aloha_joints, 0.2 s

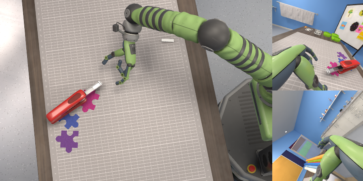R joints 0 6 5 136 -61 -52 108, 512 -25 305, 2 100 -1, 100 -2 5, 118, tips 15 -28 141, 23 110 144, 6 110 144. L joints 62 23 9 92 112 -86 16, 208 849 73, -28 65 -70, 92 39 -1, 57, tips 15 9 144, 15 -92 144, 7 -34 81. Torso joints 431. Camera -386 889 1775, 28 -7 -96, -15 -99 3
[1.075, 0.410, 0.153, 1.609, 1.952, -1.494, 0.275, 0.48, 0.015, 0.009, 0.144, 0.015, -0.092, 0.144, 0.007, -0.034, 0.081, -0.003, 0.106, 0.088, 2.373, -1.062, -0.899, 1.889, 1.00, 0.015, -0.028, 0.141, 0.023, 0.110, 0.144, 0.006, 0.110, 0.144, 0.431]

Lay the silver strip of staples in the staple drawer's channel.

[1.059, 0.352, 0.204, 1.750, 1.916, -1.478, 0.312, 0.40, 0.015, 0.003, 0.145, 0.015, -0.080, 0.144, 0.007, -0.034, 0.081, -0.004, 0.104, 0.089, 2.372, -1.062, -0.897, 1.891, 1.00, 0.015, -0.028, 0.141, 0.023, 0.110, 0.144, 0.006, 0.110, 0.144, 0.430]
